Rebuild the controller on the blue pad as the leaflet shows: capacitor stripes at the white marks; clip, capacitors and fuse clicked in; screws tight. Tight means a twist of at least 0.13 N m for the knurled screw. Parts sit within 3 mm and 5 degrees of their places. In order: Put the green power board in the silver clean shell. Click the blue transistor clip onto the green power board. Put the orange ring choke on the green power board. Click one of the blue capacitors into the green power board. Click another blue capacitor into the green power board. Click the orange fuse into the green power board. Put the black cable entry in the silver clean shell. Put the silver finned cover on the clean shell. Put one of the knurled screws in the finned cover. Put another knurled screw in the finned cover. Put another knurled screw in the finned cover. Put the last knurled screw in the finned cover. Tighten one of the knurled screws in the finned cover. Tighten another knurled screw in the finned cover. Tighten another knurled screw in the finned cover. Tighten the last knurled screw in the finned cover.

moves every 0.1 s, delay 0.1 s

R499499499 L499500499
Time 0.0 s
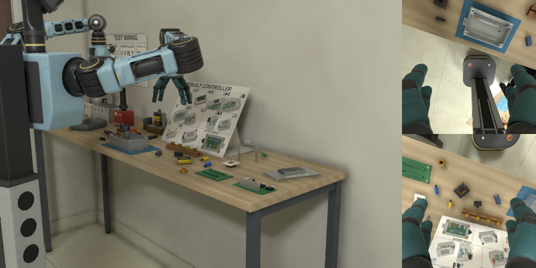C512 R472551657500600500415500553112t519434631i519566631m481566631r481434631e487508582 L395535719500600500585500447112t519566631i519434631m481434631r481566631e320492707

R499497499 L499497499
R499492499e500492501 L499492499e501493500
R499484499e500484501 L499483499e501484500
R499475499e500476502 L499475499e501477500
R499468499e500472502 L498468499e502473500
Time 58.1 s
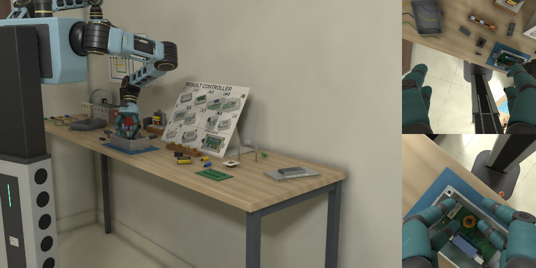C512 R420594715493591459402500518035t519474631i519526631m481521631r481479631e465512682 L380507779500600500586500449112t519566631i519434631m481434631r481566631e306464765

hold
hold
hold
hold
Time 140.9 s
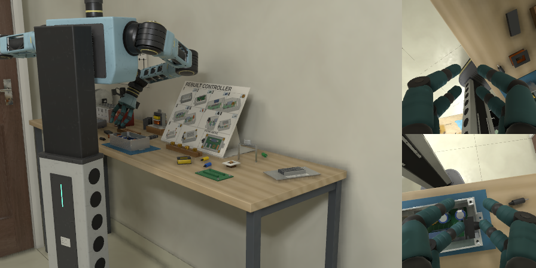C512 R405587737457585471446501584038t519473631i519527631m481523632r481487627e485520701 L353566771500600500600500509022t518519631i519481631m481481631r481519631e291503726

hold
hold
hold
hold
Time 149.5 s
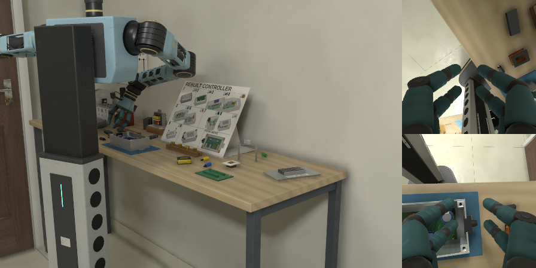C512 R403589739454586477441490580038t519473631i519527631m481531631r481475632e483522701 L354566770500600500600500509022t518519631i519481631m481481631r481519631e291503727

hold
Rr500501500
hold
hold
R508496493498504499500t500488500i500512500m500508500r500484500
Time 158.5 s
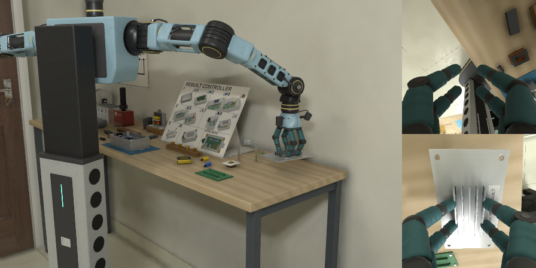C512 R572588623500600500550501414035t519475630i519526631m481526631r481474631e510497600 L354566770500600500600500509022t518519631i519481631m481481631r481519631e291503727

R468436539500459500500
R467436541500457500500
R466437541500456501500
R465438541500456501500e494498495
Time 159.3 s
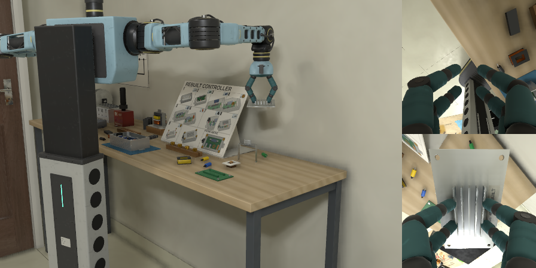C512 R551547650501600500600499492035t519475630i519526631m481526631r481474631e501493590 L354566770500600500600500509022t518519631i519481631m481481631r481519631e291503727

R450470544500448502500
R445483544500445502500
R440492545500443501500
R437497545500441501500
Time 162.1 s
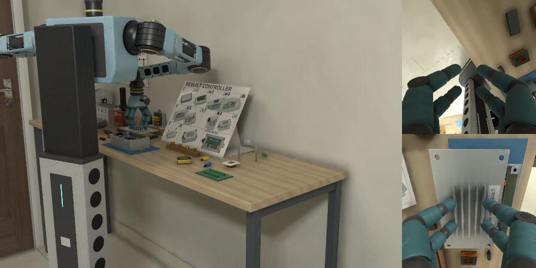C512 R430589728500600500424500435035t519475630i519526631m481526631r481474631e497517694 L353566770500600500600500509022t518519631i519481631m481481631r481519631e291503727

hold
R499500499
hold
hold
hold
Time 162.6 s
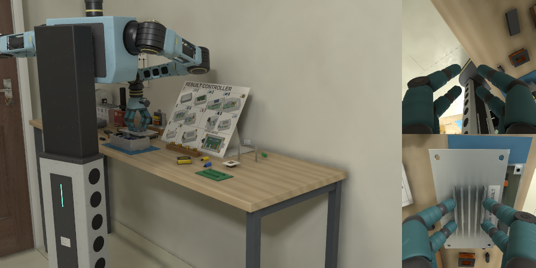C512 R430590728500600500425500434035t519475630i519526631m481526631r481474631e496518695 L354566770500600500600500509022t518519631i519481631m481481631r481519631e291503727

hold
R501499498
R502499497
hold
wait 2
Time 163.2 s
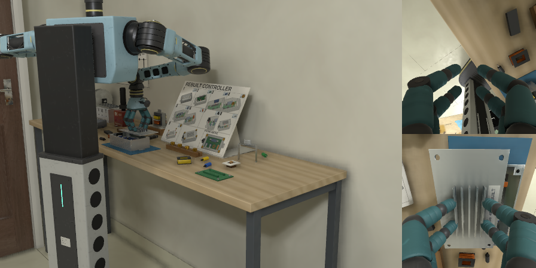C512 R430590728500600500425500434035t519475630i519526631m481526631r481474631e497518694 L354566770500600500600500509022t518519631i519481631m481481631r481519631e291503727

hold
R498500498
R495500497
R489500496
R485500494
R481500493500500501500
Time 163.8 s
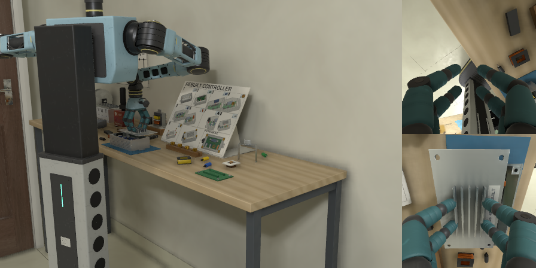C512 R429590727500600500425500434035t519475630i519526631m481526631r481474631e496518695 L354566770500600500600500509022t518519631i519481631m481481631r481519631e291503727

R481501493
R484502494
R488504495
R493505497
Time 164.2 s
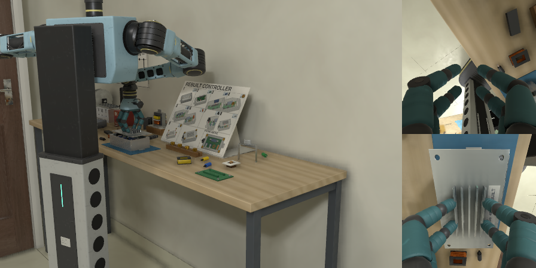C512 R423591726500600500425500434035t519475630i519526631m481526631r481474631e492520697 L353566770500600500600500509022t518519631i519481631m481481631r481519631e291503727

R497506498
R499505498
R500505499
R501504499
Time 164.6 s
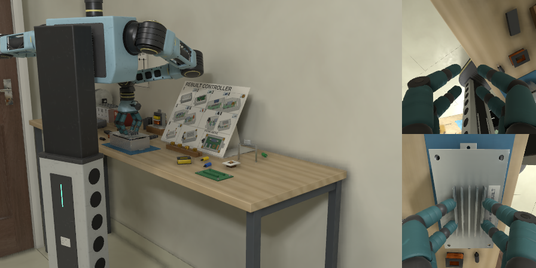C512 R420593725499600500425500434035t519475630i519526631m481526631r481474631e490521697 L354566770500600500600500509022t518519631i519481631m481481631r481519631e291503727

R501503499
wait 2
R500500498
R499500497501501500500
R498500496
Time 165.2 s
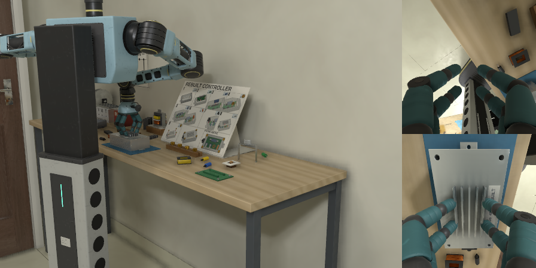C512 R421594725499600500425499434035t519475630i519526631m481526631r481474631e490522697 L354566770500600500600500509022t518519631i519481631m481481631r481519631e291503727

R497500496500502500500
hold
hold
hold
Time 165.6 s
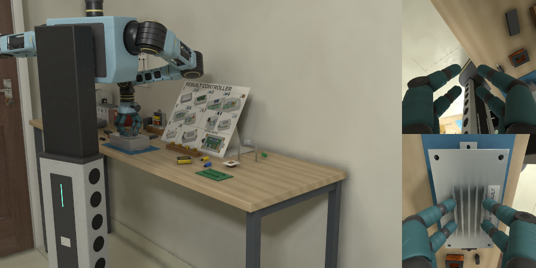C512 R420594725499600500424500435035t519475630i519526631m481526631r481474631e490522697 L354566770500600500600500509022t518519631i519481631m481481631r481519631e291503726

hold
R499500497t500515496i500474491m500474490r500526491
Rt500501500i500501500m500501500r500501500
Rt500498500i500502500m500502500r500498500
Rt500497500i500504500m500504500r500497500
Rt500496500i500505500m500506500r500495500
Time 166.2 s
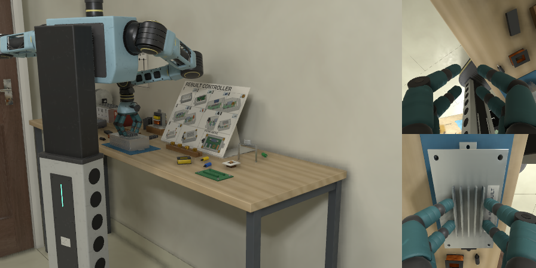C512 R420594725499600500424500435040t519471630i519528631m481528631r481471631e490522697 L354566770500600500600500509022t518519631i519481631m481481631r481519631e291503726

Rt500495500i500505500r500496500
Rt500495501r500496500
Rt500498501r500499500
R500499499
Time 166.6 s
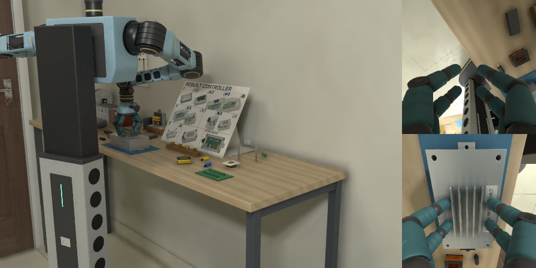C512 R420594724499600500424500435050t519467631i519532631m481532631r481467631e490522697 L353566770500600500600500509022t518519631i519481631m481481631r481519631e291503727

R500498499t500501500
R500493499t500501500
R501487499
R501481499
R501476499
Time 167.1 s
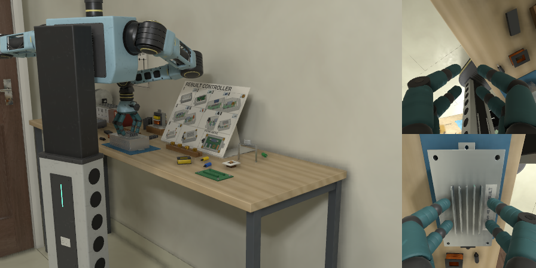C512 R420593724499600500424500435050t519467631i519533631m481533631r481467631e490521697 L353566770500600500600500509022t518519631i519481631m481481631r481519631e291503727

R500476499
R500479498
R500486498
R500492499
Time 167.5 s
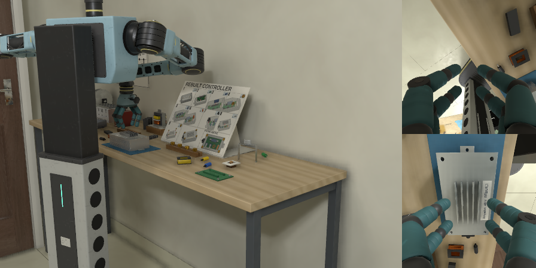C512 R420585724499600500424500435050t519467631i519533631m481533631r481467631e491518698 L354566770500600500600500509022t518519631i519481631m481481631r481519631e291503727

hold
hold
hold
R509497496500497498500m500499500
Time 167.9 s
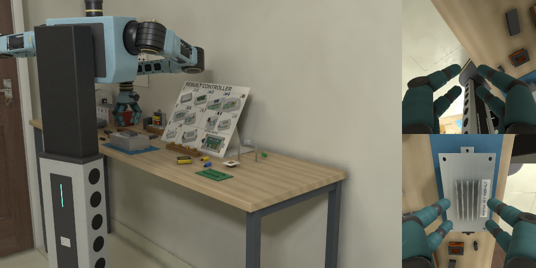C512 R420583724499600500424500435050t519467631i519533631m481533631r481467631e491517698 L354566770500600500600500509022t518519631i519481631m481481631r481519631e291503727

R520494494500494496500t500507499i500489499m500489498r500511498
R538489490500488492500t500503500i500497500m500497500r500503500
R553485487499482489500t500510498i500485497m500485497r500515497
R565481484497478486500t500499501i500502501m500503501r500498501
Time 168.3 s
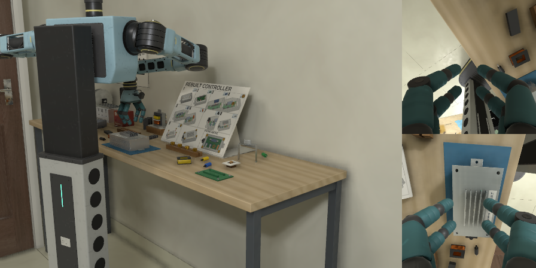C512 R427581723505600501430504429041t519471631i519528630m481527630r481472630e495515697 L353566770500600500600500509022t518519631i519481631m481481631r481519631e291503727

R572479483496475484500
R575478482494474483500
R576478482493474482500
R577478482491475482500i500502500e531465467
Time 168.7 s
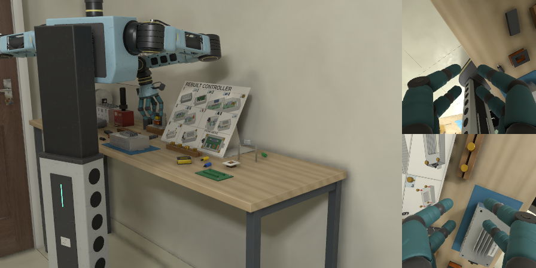C512 R451574717521598500454510412042t519470632i519529631m481529631r481471631e507506689 L354566770500600500600500509022t518519631i519481631m481481631r481519631e291503727

R577478481490475482500
R574479481489476483500
R569480483490478484500
R556484486491483487500
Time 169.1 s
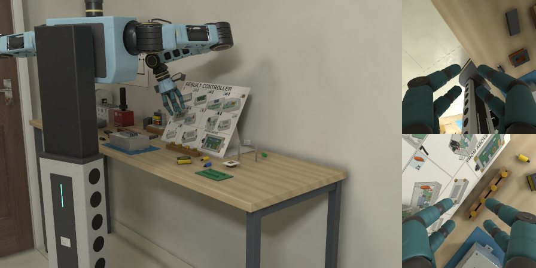C512 R474568712537593499479508403044t519470632i519530631m481530631r481471631e517495677 L354566770500600500600500509022t518519631i519481631m481481631r481519631e291503726

R541488489493488490500
R524493493495493493500
hold
hold
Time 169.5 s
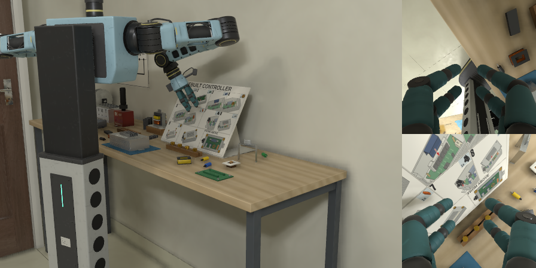C512 R490563708549587499496500400044t519470632i519530631m481530631r481471631e521490667 L354566770500600500600500509022t518519631i519481631m481481631r481519631e291503726

R501499499
hold
hold
B498502500
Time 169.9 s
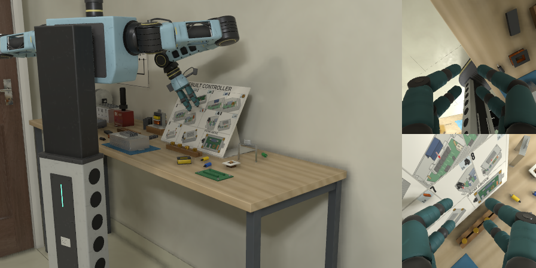C512 R490563708550587498497500400044t519470632i519530631m481530631r481471631e521490667 L354566770500600500600500509022t518519631i519481631m481481631r481519631e291503727

B493509500
B485518500
B477527500
B471535500
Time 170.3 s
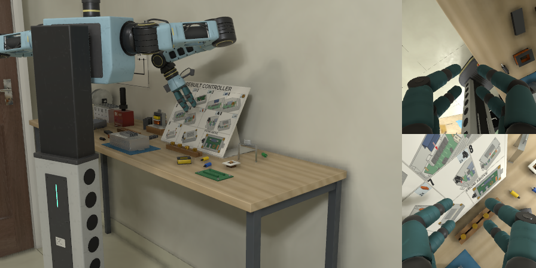C512 R485564707549587498497500400044t519470632i519530631m481530631r481471631e516490666 L348566769499600500600501509022t518519631i519481631m481481631r481519631e286503725

B466542500
B462546500
B459548500
B459549500
